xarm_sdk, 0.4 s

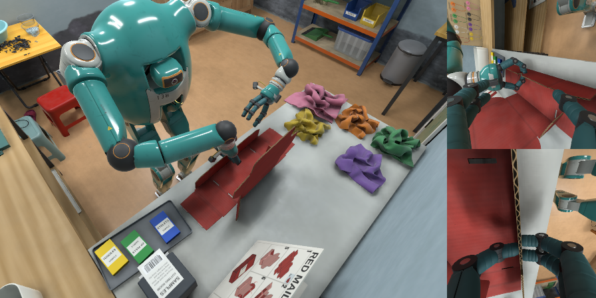R 439 14 819, -15 27 -95, -99 -1 15, 0, tips 0 -10 128, 12 5 130, -12 5 130. L 437 144 930, -1 -82 -57, 0 57 -82, 99, tips 0 58 145, 12 -58 147, -12 -57 147. Base. Camera 823 -435 1633, -41 45 -79, 72 69 2
right.set_servo_cartesian([439.5, 14.0, 819.2, 170.9, 15.3, -92.0])
right.set_gripper_position(0)
right.move_thumb(0.0, -10.3, 128.1)
right.move_index(11.5, 4.6, 129.8)
right.move_middle(-11.5, 4.7, 130.1)
left.set_servo_cartesian([436.6, 144.1, 930.0, -124.9, -0.2, 179.5])
left.set_gripper_position(665)
left.move_thumb(0.0, 58.3, 145.3)
left.move_index(11.5, -57.7, 146.6)
left.move_middle(-11.5, -57.4, 146.7)
base.move(0.0, 0.0, 0.0)

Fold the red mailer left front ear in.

right.set_servo_cartesian([437.7, 14.2, 812.2, 170.5, 15.0, -92.1])
right.move_thumb(0.0, 0.7, 123.1)
right.move_index(11.5, -5.0, 125.0)
right.move_middle(-11.5, -5.3, 123.1)
left.set_servo_cartesian([407.3, 147.1, 881.4, -124.5, -0.5, 179.5])
left.set_gripper_position(664)
left.move_thumb(0.0, 58.6, 145.2)
left.move_index(11.5, -57.6, 146.6)
left.move_middle(-11.5, -57.9, 146.3)
